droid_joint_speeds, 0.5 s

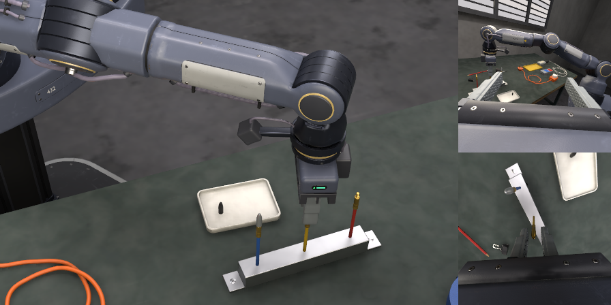R joints -8 79 23 20 138 -88 162, 690 -88 125, 0 0 -100, -57 82 0, 21. L joints 63 23 37 99 48 90 66, 413 245 358, 14 -99 -7, -98 -15 14, 110. Torso joints 536. Camera 988 -715 944, -40 57 -72, 82 57 0

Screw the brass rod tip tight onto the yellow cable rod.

[-0.02, -0.17, 0.02, 0.11, -0.02, -0.02, -0.01, 0.70, 0.00, 0.00, 0.00, 0.00, 0.00, 0.00, 0.00, 0.00, 0.000]
